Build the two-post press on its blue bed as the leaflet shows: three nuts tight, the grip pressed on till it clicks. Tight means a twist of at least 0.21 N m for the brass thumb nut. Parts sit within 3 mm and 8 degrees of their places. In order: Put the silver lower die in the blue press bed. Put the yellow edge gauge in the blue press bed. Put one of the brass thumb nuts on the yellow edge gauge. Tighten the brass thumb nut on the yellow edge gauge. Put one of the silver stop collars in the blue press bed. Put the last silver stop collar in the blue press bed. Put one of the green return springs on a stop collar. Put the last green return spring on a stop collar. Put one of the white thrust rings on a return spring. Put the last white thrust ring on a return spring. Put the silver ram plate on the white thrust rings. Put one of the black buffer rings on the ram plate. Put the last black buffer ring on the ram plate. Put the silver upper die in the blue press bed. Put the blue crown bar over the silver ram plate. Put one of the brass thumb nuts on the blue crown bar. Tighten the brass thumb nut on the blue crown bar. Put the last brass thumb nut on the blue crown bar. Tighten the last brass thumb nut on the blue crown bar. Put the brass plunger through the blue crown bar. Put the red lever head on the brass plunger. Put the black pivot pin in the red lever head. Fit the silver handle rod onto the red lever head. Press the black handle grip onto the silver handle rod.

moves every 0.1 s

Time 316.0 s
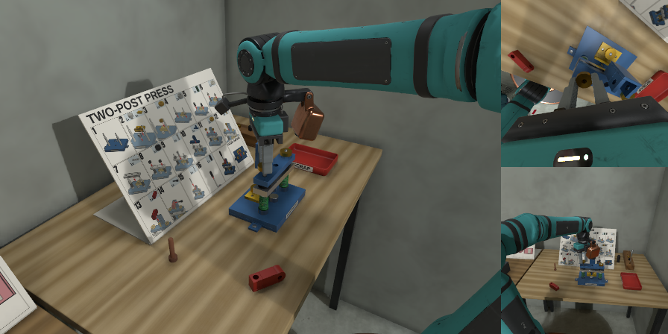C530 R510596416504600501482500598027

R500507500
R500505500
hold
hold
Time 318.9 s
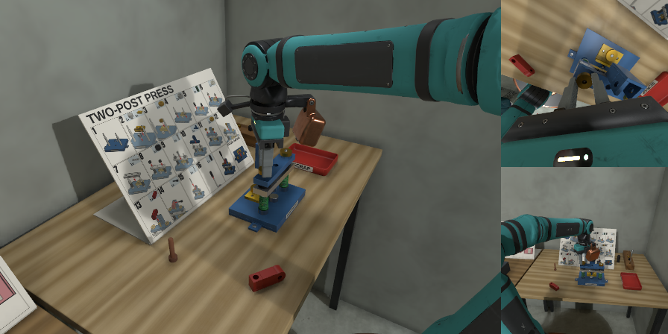C530 R510598416500600500485500599027

R501499500500552500500
R501500500500564500500
R501500500500566500500
R501499500500550500500
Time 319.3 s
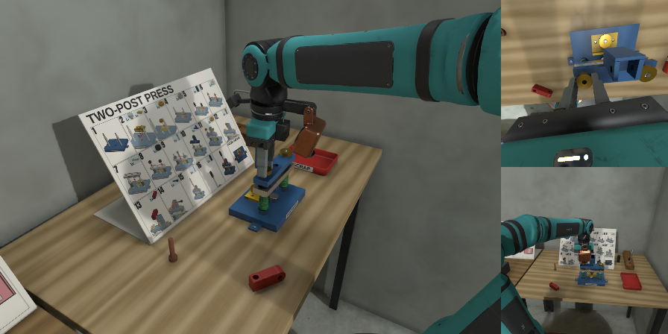C530 R510598416500600500546500589027

hold
R501499500500512500500
hold
hold
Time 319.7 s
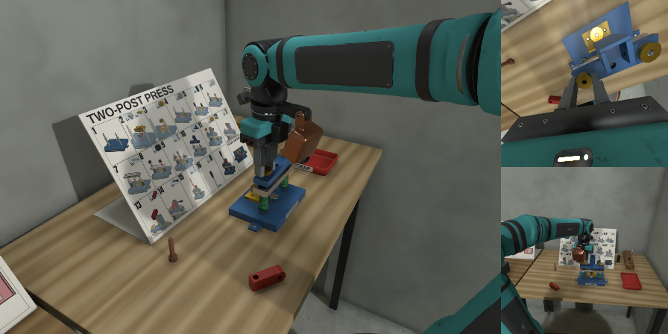C530 R510598416500600500567500574027

hold
R501499500500499500514
R501499500500495500506
R501499499500476500500
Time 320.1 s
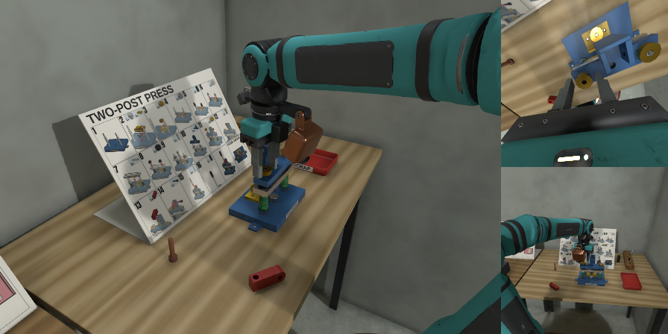C530 R510598416500600500567500574041

R500499499500455500500
R500499499500437500500
R500499500500429500500
R501499500500427500500
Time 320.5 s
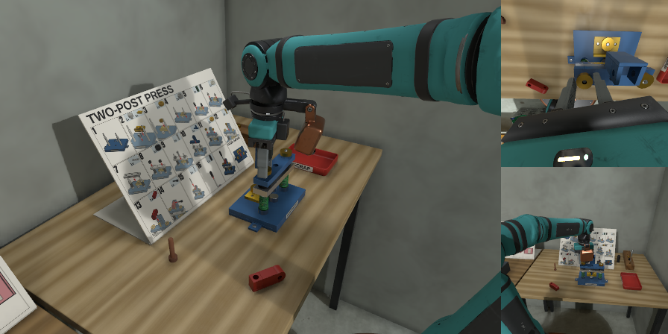C530 R510598416500600499517500599033

R501499499501426500500
R501499499501426500500
R501499499501426501500
R501499499500426500500
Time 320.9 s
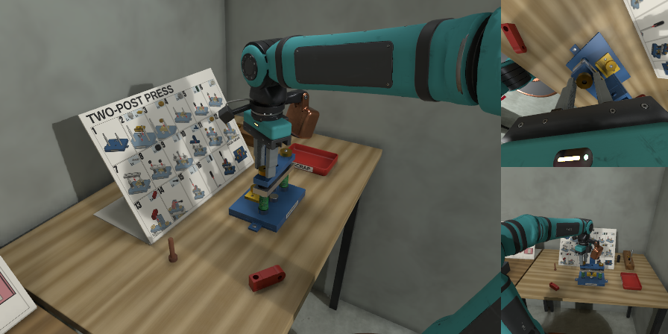C530 R510598416500600500449500586033

R501499500500426500500
R501499500500426500500
R501499500500426500500
R501499499500426501500
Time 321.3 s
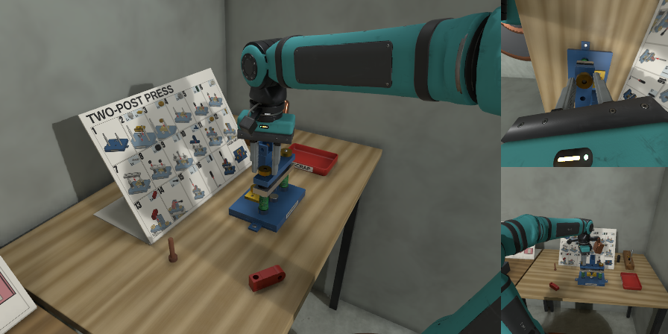C530 R510598416500600500403500522033

R501499499500426501500
R501499499500426501500
R501499500500426500500
R501499500500426500500
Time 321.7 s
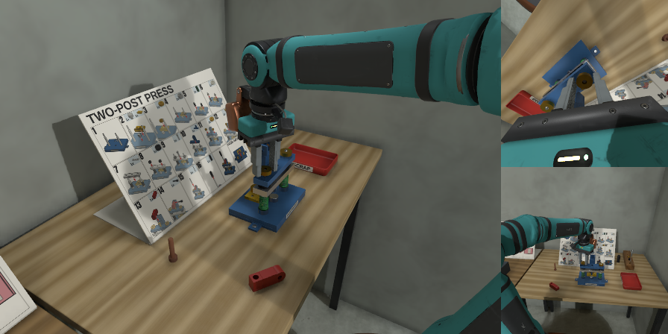C530 R510598416500600500423500437033

R501499500500426500500
R501499499500427500500
R501499499500427500500
R501499499500426500500
